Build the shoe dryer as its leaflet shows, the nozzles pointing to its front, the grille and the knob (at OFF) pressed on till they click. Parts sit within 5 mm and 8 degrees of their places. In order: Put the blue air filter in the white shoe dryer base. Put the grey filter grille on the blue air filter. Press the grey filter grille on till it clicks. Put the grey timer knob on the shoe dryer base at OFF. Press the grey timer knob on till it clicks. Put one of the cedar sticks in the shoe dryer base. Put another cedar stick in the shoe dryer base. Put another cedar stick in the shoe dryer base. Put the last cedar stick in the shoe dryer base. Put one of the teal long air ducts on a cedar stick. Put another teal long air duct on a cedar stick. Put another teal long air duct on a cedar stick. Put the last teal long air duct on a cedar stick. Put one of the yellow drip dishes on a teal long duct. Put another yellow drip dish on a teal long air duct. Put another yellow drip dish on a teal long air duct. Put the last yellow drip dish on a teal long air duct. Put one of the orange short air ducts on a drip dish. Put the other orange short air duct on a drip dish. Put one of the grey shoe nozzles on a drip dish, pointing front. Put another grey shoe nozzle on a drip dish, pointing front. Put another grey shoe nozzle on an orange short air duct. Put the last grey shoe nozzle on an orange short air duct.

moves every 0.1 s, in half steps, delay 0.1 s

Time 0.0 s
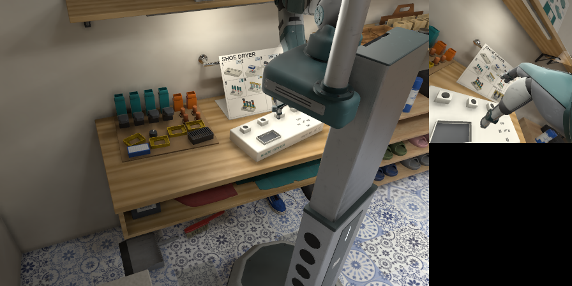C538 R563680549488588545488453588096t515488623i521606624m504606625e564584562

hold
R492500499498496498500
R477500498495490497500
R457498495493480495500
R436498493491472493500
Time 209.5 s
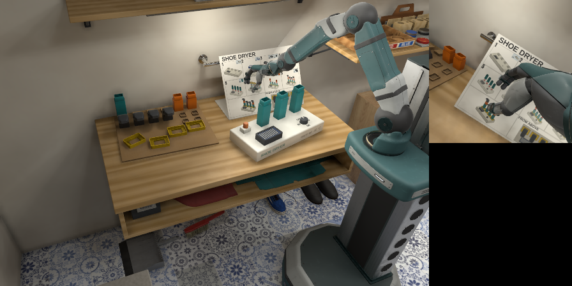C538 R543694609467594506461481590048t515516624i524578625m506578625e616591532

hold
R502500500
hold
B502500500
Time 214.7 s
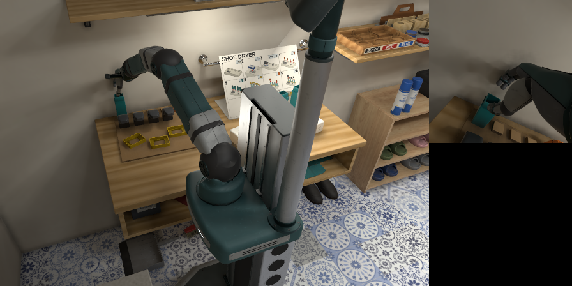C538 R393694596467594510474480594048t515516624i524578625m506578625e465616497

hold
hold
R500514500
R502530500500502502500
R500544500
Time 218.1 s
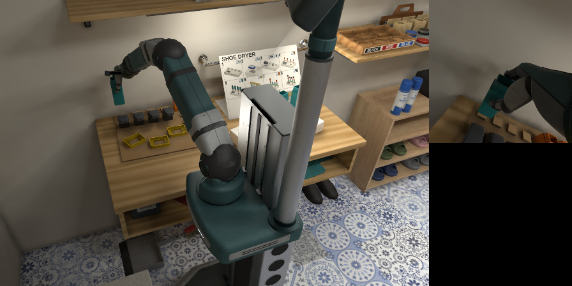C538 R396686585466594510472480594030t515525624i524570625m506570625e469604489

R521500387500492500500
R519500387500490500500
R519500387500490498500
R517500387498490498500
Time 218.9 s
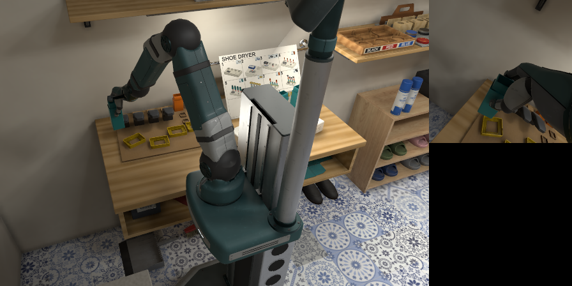C538 R405685538465594506459479589030t515524624i524570625m506570625e480582463

R515502390498488500500
R515500398498488500500
R513500421498490500500
R506500444498494500500
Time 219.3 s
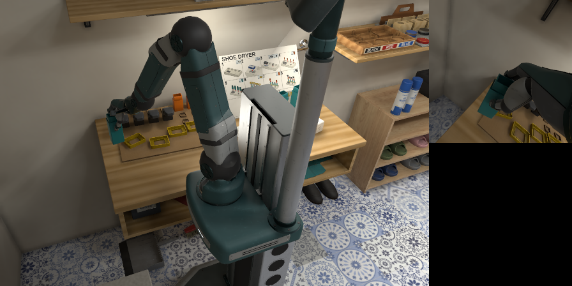C538 R410685513464593502451479585030t515524624i524570625m506570625e489576450

R501500471498496500500
hold
hold
R498500498
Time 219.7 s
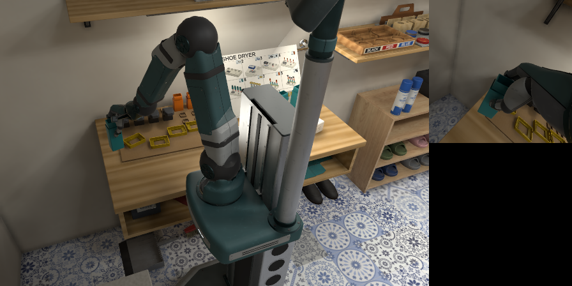C538 R411685508464593501449480584030t515524624i524570625m506570625e490576448

hold
hold
B498500500
B493500500
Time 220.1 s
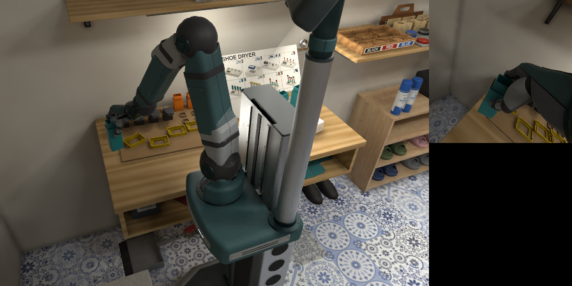C538 R410685508464593501449480584030t515524624i524570625m506570625e490576449

B485500500
B477500500
B470500500
B462500500
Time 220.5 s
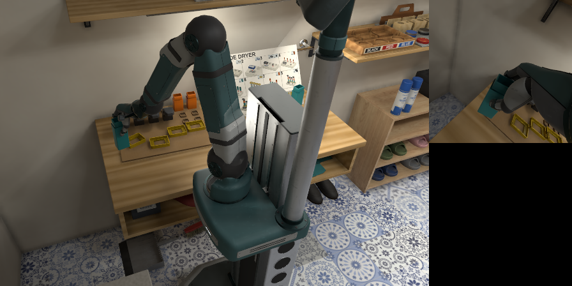C538 R417685510464593501449480584030t515524624i524570625m506570625e495576451

B455500500
B450500501
B445500501
B440500501
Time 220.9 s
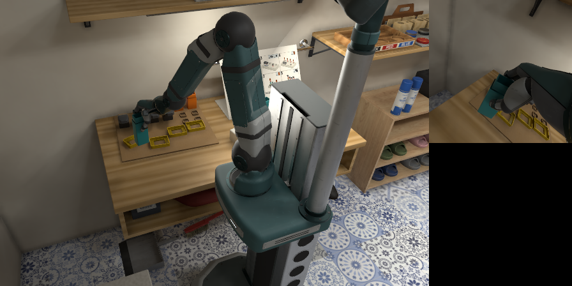C538 R436685518464593501449480583030t515524624i524570625m506570625e512576457

B435500500
B432500500
B429500500
B428500500
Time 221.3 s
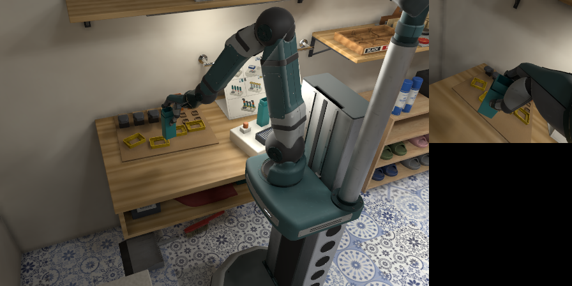C538 R465685529464593501449480583030t515524624i524570625m506570625e545576470

B428500501
B428500501
B430500501
B431500500
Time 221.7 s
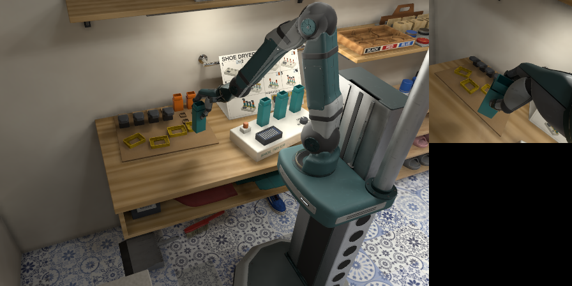C538 R494685541464593501449480583030t515524624i524570625m506570625e574576482

B435500500
B438500500
B443500500
B448500501
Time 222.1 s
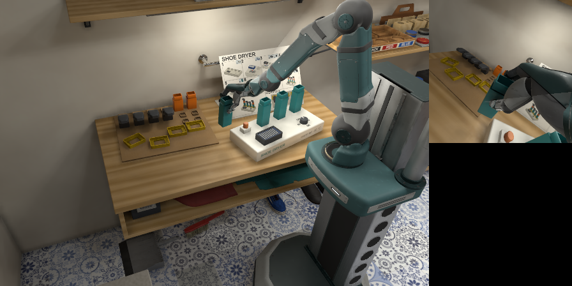C538 R516685549464593501449480583030t515524624i524570625m506570625e593576489

B454500501
B460500500
B467500500
B475500500
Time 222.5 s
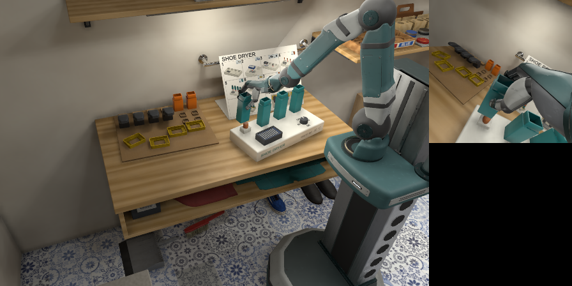C538 R536685557464593500449480583030t515524624i524570625m506570625e615576498

B483500500
B490500500
hold
hold
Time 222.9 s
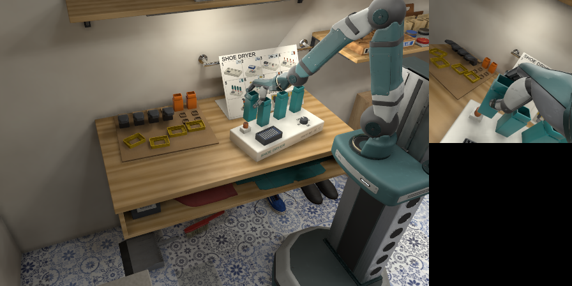C538 R540685559464593500448480583030t515524624i524570625m506570625e620576500

hold
hold
hold
R489506496496500499500
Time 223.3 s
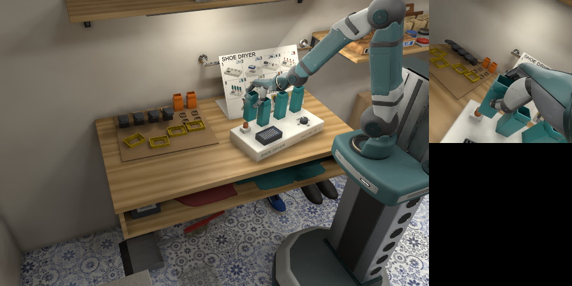C538 R540685559464593500448480583030t515524624i524570625m506570625e620576500

R481514493493498497500
R481524493493498497500
R485530495495498497500t502531489i497484496m500487496
R491530495
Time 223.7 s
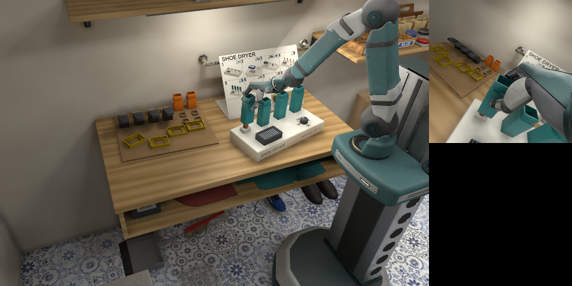C538 R536690557466594496447485583030t515525624i524570625m506570625e615577503

R498524498
R502514500
hold
hold
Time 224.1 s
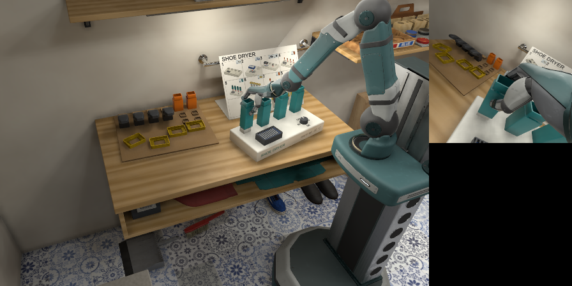C538 R536693557466594496447485583030t514525624i523570625m506570625e613578505

hold
R498502500498502502500
R498504500497504505500
hold
hold
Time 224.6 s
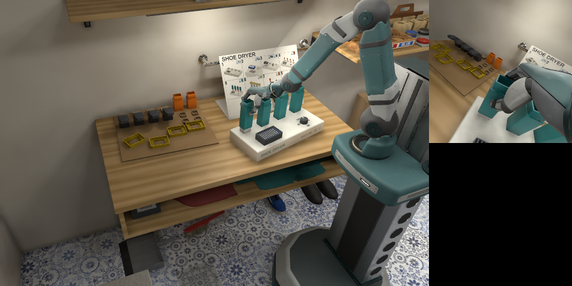C538 R536694557465593495449485585030t514525624i523570625m506570625e612579505

hold
R502500500
R502502500502500500500
R502502500
R500504500
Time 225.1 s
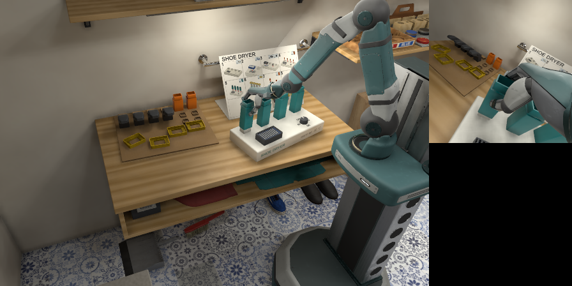C538 R536694557465593496449484584030t514525624i523570625m506570625e612579506

R500506500500500500500
R500508500t504530489m500486495
hold
hold
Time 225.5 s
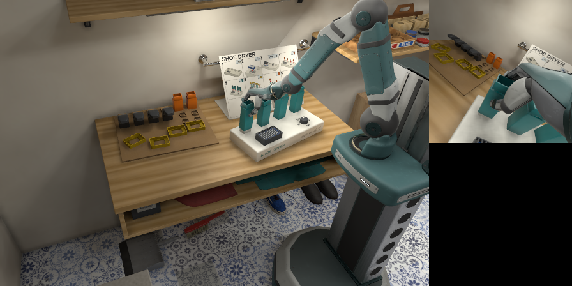C538 R536696557465593496449484584030t514525624i523570625m507570625e611579506

hold
R500510498
R500518498
R500520500
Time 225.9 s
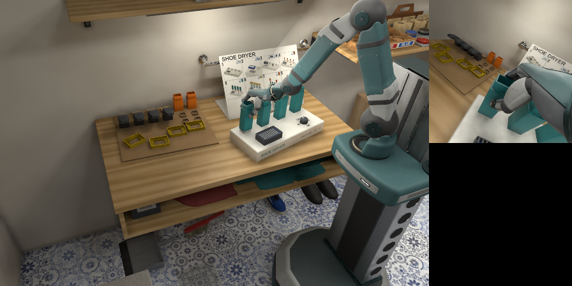C538 R536697557465593496448484584030t515525624i523570625m507570625e610579507

R500518500
R502512500
hold
hold
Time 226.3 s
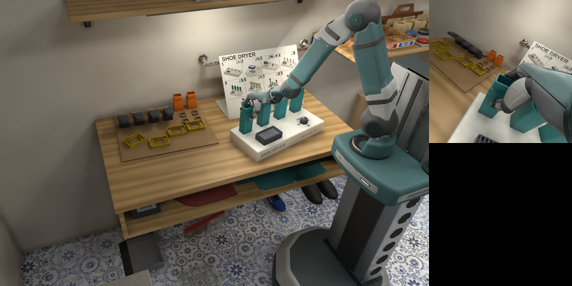C538 R536700557464593496449484584030t515525624i523570625m507570625e608581509

Rt502516496i499492498m499493498
Rt500499500i500499500m500499500
Rt500498500i500502500m500502500
Rt500496500i500504500m500504500
Rt500493500i500507500m500507500
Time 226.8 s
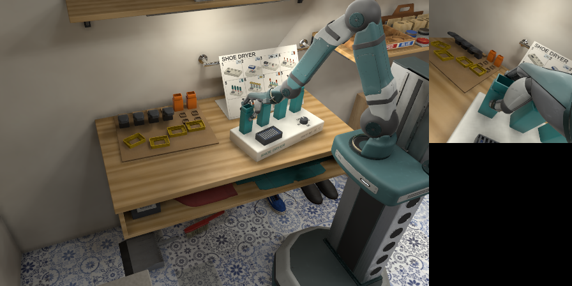C538 R536700557465593496448484584035t515522624i523572626m507572625e608581509

hold
Rt500497500i501502500m499502500
Ri501499500m499499500
R498490500
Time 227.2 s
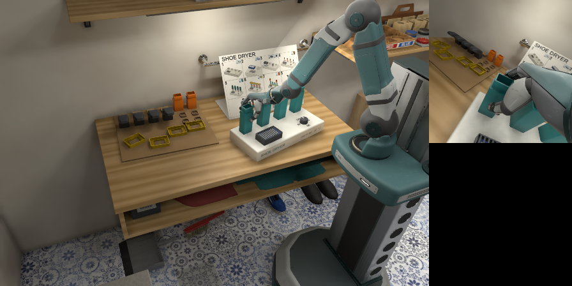C538 R536700557465593496449484584046t515517624i524578626m507578626e608581509

R498470500
R500452500
R502442500
R500428500
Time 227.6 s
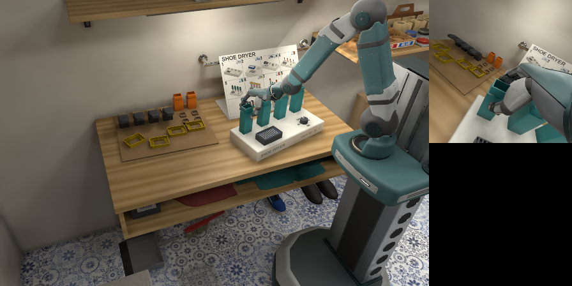C538 R536694557464593496449484584045t515517624i524576626m506577626e612579506

R500410500
R500398500
R500394498
R494412501504496497500t500488500i500512500m500512500
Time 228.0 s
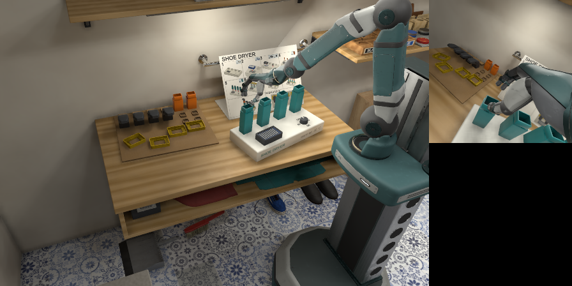C538 R536673557464593496449484584044t515517624i524576626m506577626e628574493

R487444504511488494500t500476500i500524500m500524500
R479482506519480491500t500478500i499519500
R471512507525476490500i500512499m500513499
R469528507526474487500i500504499
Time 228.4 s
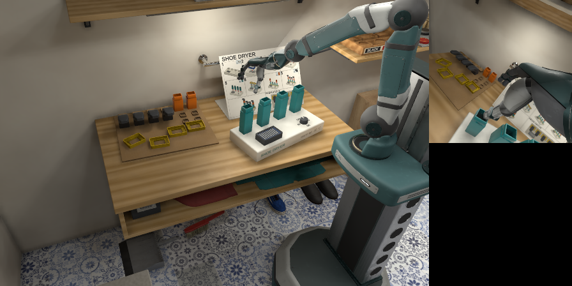C538 R534663558468595500441480578085t515497625i524597626m506597626e629573492

R469530507526474487500
R470528505526474487500
R472528505526474487500
R471528507529474489500
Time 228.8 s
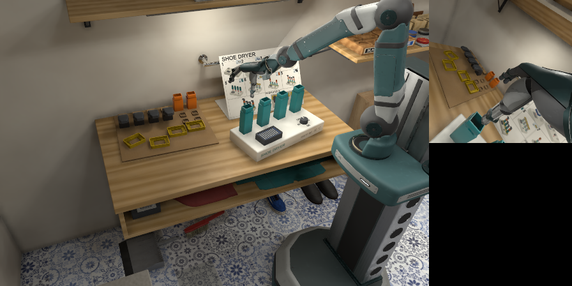C538 R528669560476596513425473560093t515493624i524601625m506601625e622575497

R471528507529474489500
R470528505526476487500
R472526505526476487500
R473528507529476489500
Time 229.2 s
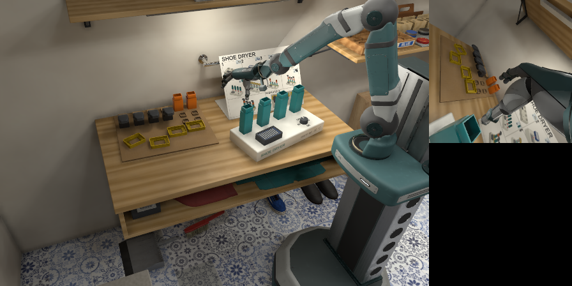C538 R522675562481594529413471539093t515493624i524601625m506601625e614577501

R471528507530476489500
R471528507529476489500
R473528507529476489500
R472530505530476489500
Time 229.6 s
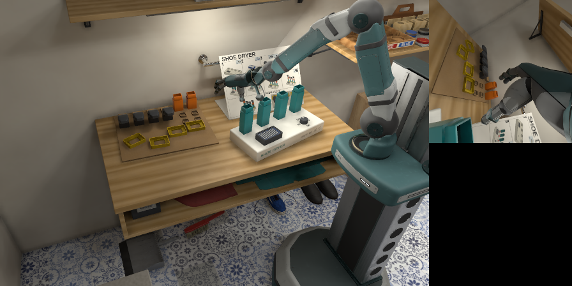C538 R515682565483586547404473513093t515493624i524601625m506601625e605581506

R472530505530478489500
R473530507530478489500
R473530507530478489500
R473534507529480489500
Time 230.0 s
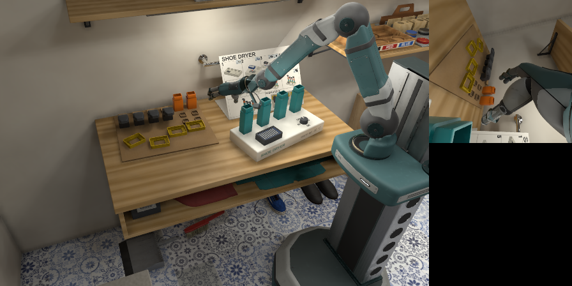C538 R509688567481575563402482491093t515493624i524601625m506601625e597586510

R475544506527482489500
R482550503521486492500
R490548502511492496500
R496534501
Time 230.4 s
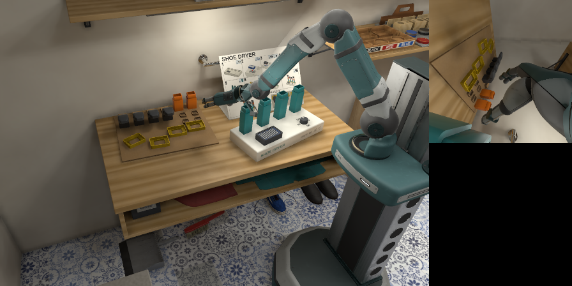C538 R505696569478566572403491478093t515493624i524601625m506601625e591591513

R500514500
hold
hold
R500500500
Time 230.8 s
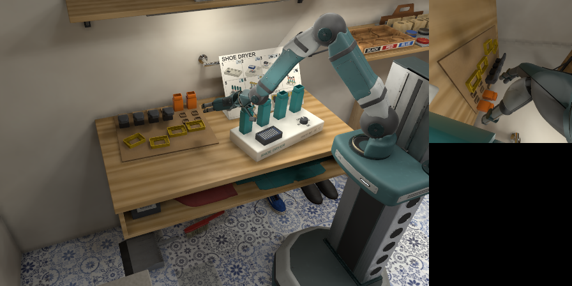C538 R505700569477565573403492477093t515493624i524601625m506601625e588593514

B501500500
B507500500
B518500500
B532500500
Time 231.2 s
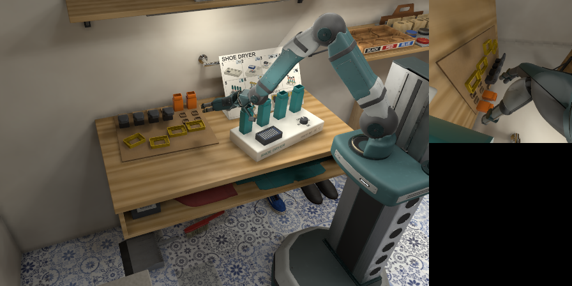C538 R502700568477565573403491477093t515493624i524601625m506601625e585593513

B544500500
B554500500
B560500500
B563500500
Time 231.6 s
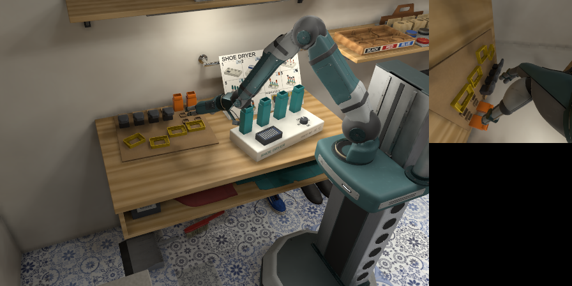C538 R484700561477565573403492477093t515493624i524601625m506601625e571593508

B563500500
B560500500
B554500500
B545500500
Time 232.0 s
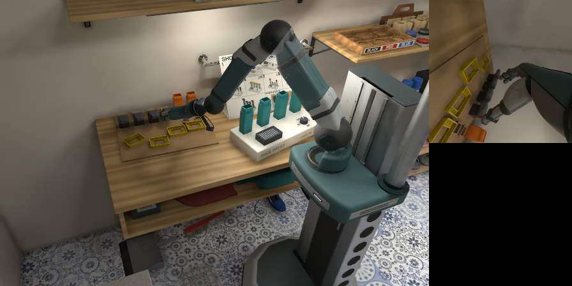C538 R460700551477565573403492477093t515493624i524601625m506601625e546593498

B534500500
B521500500
hold
hold
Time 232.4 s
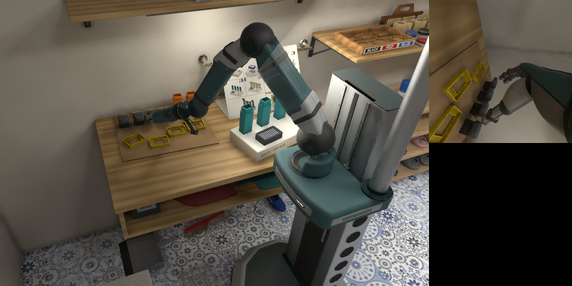C538 R447700546477565573403492477093t515493624i524601625m506601625e531593492

R502500502 B500500500
R496514501
R490532504
R491550508
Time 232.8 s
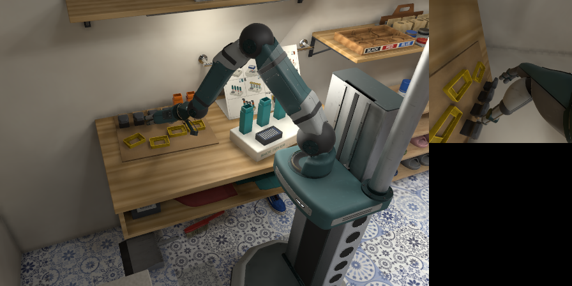C538 R447703546477565573403492477093t515493624i524601625m506601625e529595493

R490564510
R485572509
R485568509502500500500
R489552506
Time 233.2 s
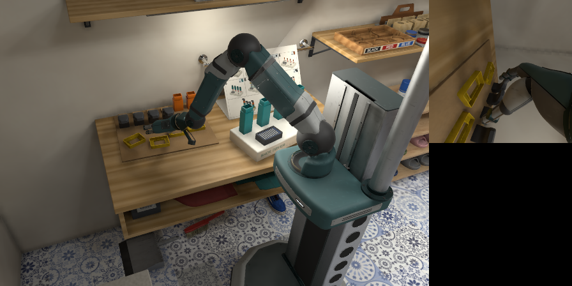C538 R445716548478565573403492477093t515493624i524601625m506601625e523603497

R492534503
R496518499
hold
hold
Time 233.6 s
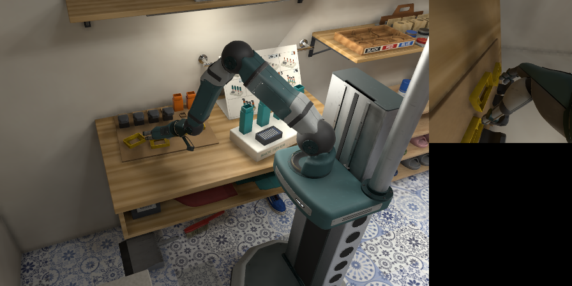C538 R443723549477564573403492477093t515493624i524601625m506601625e518610499

R500498500
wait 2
R498514498
R496530499498500500500
R496534499
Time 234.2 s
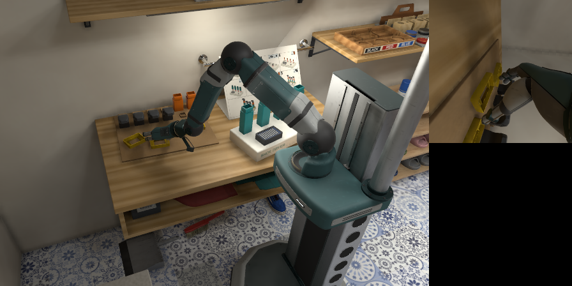C538 R443724549477564573403492477093t515493624i524601625m506601625e518611500

R500528500
R502516500
R500506500
hold
